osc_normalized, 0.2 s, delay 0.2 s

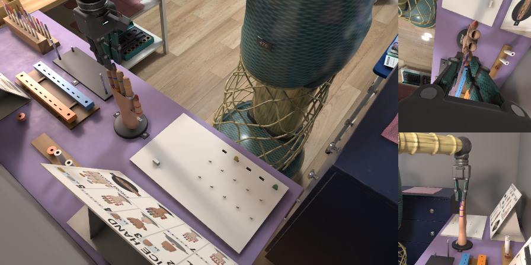R 650 -199 1087, 0 0 -100, 100 4 0, 18. Camera 952 375 1628, -44 -37 -82, -67 74 2

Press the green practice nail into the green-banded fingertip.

[-0.026, 0.109, 0.069, 0.000, 0.000, 0.000, 0.68]
